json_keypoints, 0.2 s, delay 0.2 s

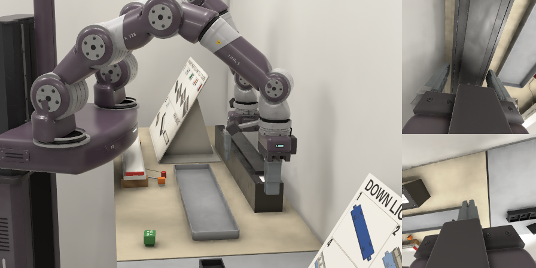R 553 -211 968, -1 0 -100, 34 -94 0, 4. L 431 209 913, -1 1 -100, -94 -34 0, 88. Base. Camera 684 -1525 1430, -21 94 -25, 98 22 1
{"right": {"points": [554.2, -210.8, 1087.9, 549.3, -199.4, 968.0, 557.5, -222.0, 967.9]}, "left": {"points": [431.6, 208.4, 1033.3, 380.5, 190.5, 913.5, 481.5, 227.6, 913.2]}, "base": [0.0, 0.0, 0.000]}

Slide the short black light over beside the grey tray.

{"right": {"points": [554.6, -210.5, 1087.9, 549.1, -197.6, 967.9, 558.4, -223.0, 967.8]}, "left": {"points": [432.4, 208.6, 1033.6, 394.0, 195.5, 913.9, 468.8, 223.0, 913.4]}, "base": [0.1, -0.1, 0.000]}
